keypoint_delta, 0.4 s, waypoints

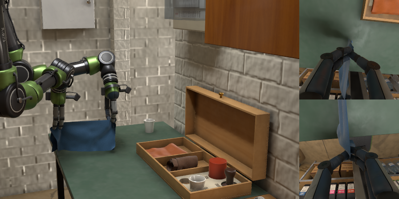R -361 442 1466, -7 100 -4, 36 -1 -93, 0, tips 0 -7 145, 12 3 146, -12 3 147. L -154 438 1544, 0 100 0, 36 0 -93, 0, tips 0 6 145, 12 -3 146, -12 -4 147. Base. Camera 586, 0 23 97, 100 0 0

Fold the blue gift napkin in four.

R527505510452491483452491483t500525485i500482490m500480489 L502500501502499496499499504t500476486i500517490m500521489 B500500500
